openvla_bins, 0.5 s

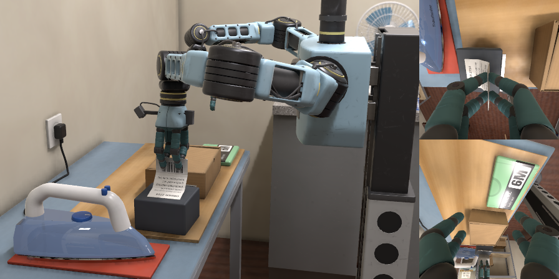R -41 -106 1752, -1 99 -14, 100 1 -1, 84, tips 18 -50 131, 19 50 131, -19 50 131, -19 -51 131. L -87 53 1303, -3 98 17, 27 -16 95, 0, tips 19 3 130, 19 -6 130, -19 -5 130, -19 5 130. Base. Camera 561, 0 -96 -28

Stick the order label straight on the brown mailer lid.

128 128 127 128 128 128 192 128 128 128 128 128 128 128 128 128 128 128 128 122 90 116 141 126 125 0 128 128 129 128 128 128 128 128 128 128 128 129 128 128 128
